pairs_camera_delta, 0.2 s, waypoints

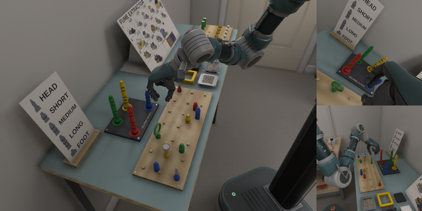R 12 -28 763, 6 71 70, -93 -22 30, 22, tips 14 28 124, 24 65 125, 6 66 126, -10 41 64, -21 39 58. Base. Camera 1487, -7 -72 -69

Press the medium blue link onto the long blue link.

position x=+99 y=+9 z=+37 rotation rx=+0.0 ry=-0.2 rz=-0.6 grip=+1 thumb thumb_x=+0 thumb_y=+0 thumb_z=+0 index index_x=+0 index_y=+1 index_z=+0 middle middle_x=+0 middle_y=+0 middle_z=+0 ring ring_x=+0 ring_y=+0 ring_z=+2 little little_x=+0 little_y=+0 little_z=+0 | base forward=+0 left=+0 turn_left=+0.0
